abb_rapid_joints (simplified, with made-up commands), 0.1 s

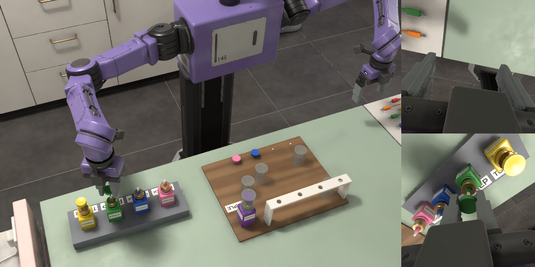R joints 97 78 97 76 -45 -130 80, 482 -564 1012, 0 0 -100, -57 -82 0, 26. L joints 153 69 31 117 -42 -101 67, 432 339 981, 0 0 -100, 0 -100 0, 94. Torso joints 711. Base. Camera 1214 -629 1971, -62 28 -73, 41 91 0
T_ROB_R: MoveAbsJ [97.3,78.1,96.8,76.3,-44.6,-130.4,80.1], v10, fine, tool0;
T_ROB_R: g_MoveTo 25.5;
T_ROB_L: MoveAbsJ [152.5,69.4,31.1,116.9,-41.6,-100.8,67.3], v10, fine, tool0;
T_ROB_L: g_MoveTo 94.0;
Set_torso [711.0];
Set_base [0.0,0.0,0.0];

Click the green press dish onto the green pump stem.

T_ROB_R: MoveAbsJ [96.1,78.7,96.4,77.1,-46.2,-127.5,78.4], v50, fine, tool0;
T_ROB_R: g_MoveTo 0.4;
